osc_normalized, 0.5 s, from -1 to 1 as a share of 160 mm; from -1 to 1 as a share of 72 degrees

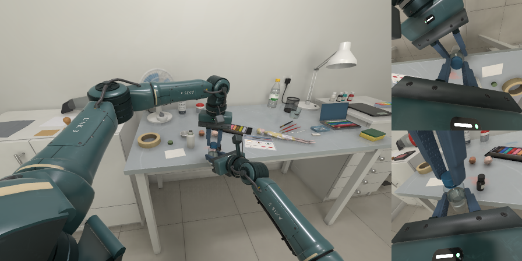R 553 301 63, 40 85 -35, 90 -43 0, 38. L 553 302 123, 0 0 -100, -42 91 0, 27. Camera 103 54 457, 70 52 -48, 59 -80 0

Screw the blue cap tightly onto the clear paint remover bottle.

[0.001, 0.003, 0.000, 0.000, 0.000, 0.000, -0.06, 0.002, 0.002, -0.004, 0.000, -0.001, -0.006, 0.71]
